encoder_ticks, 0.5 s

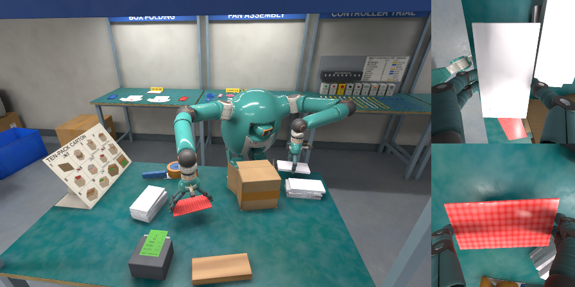R joints 119 81 -111 60 -63 75 -97, 584 -511 83, 0 0 -100, 9 -100 0, 126, tips 0 -89 137, 12 87 138, -12 87 138. L joints 121 54 -85 116 -83 80 62, 428 61 91, 0 0 -100, 90 -43 0, 81, tips 0 53 145, 12 -46 147, -12 -45 147. Torso joints 375. Base. Camera 1323 -575 765, -86 20 -46, 24 97 -1
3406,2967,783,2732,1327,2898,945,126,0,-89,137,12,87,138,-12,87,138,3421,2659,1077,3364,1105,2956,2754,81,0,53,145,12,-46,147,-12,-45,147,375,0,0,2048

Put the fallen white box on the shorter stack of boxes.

3416,3003,759,2727,1337,2903,1304,126,0,-80,141,12,80,142,-12,82,141,3412,2612,1080,3113,1124,2986,2576,67,0,37,145,12,-35,146,-12,-33,146,376,0,0,2048
